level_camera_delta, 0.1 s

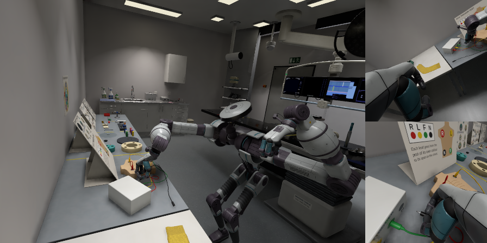R -198 624 1034, 4 93 -37, -77 27 58, 0, tips 25 44 133, 27 69 136, 9 56 78. L 443 329 821, 0 100 0, 85 0 52, 9, tips 24 -37 133, 26 -79 135, 8 -54 93. Base. Camera 663, 2 22 97, 100 -9 0

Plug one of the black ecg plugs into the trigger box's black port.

R496500493499500501500t500506498i501494496m500500500 L500500500 B500500500
